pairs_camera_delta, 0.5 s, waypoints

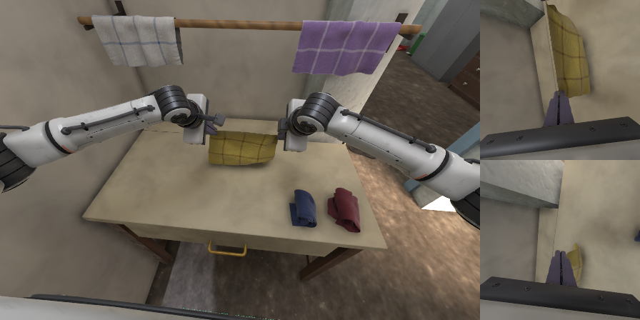R 142 -82 614, -4 4 100, -8 100 -5, 2. L -95 -101 632, 17 6 98, -8 100 -5, 2. Base. Head 6 49. Camera 1359, 0 -66 -75

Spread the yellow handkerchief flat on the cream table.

R: position x=-5 y=+84 z=+7 rotation rx=-3.3 ry=-0.3 rz=+0.2 grip=-2 | L: position x=-7 y=+84 z=+8 rotation rx=-2.7 ry=-0.3 rz=+0.4 grip=-2 | base forward=+0 left=+0 turn_left=+0.0
